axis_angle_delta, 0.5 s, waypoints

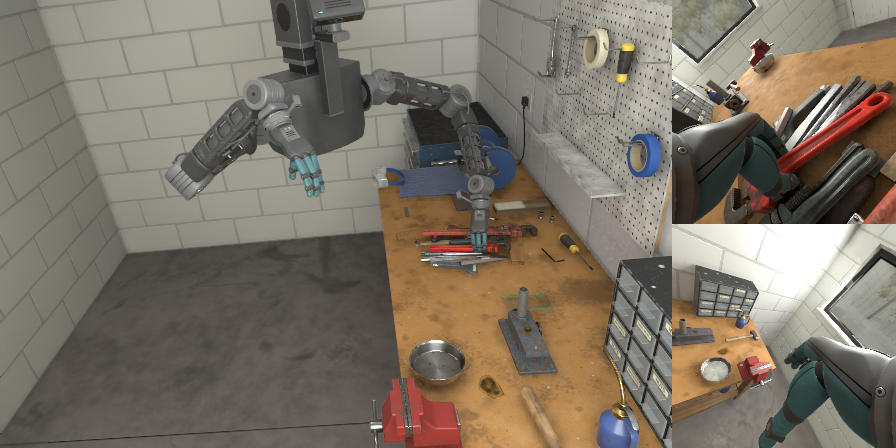R 513 -376 577, 0 0 -100, 100 0 0, 96, tips 15 -12 123, 21 106 124, 4 106 125, -13 107 122. L 418 346 33, 5 4 -100, -60 80 0, 27, tips 16 -26 124, 19 -68 125, 4 -68 125, -12 -68 122. Camera 1480 -920 1061, -74 47 -48, 58 80 -11

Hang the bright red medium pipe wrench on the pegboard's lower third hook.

right position: 0.1 0.0 0.0; rotation: 0.41 -0.57 -0.71 0.1
left position: 0.5 -0.1 2.9; rotation: 0.01 -0.99 -0.12 0.6; gripper: 1.3; thumb: 0.1 -4.2 -2.0; index: 0.1 2.5 -0.9; middle: 0.1 1.4 -0.5; ring: 0.0 0.7 -0.2
